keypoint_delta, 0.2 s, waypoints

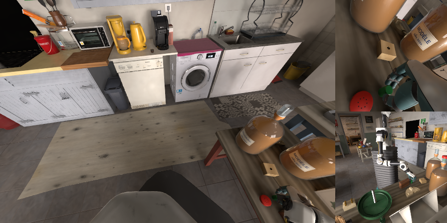R 540 724 48, 0 100 0, 63 0 78, 18, tips 15 26 125, 24 59 126, 6 60 126, -10 40 66, -22 39 60. Base. Camera 764, -3 75 66, 100 3 0

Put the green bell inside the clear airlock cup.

R500500500511499513490499487t501508498i500495499m500499500r500500497l501500497 B500500500
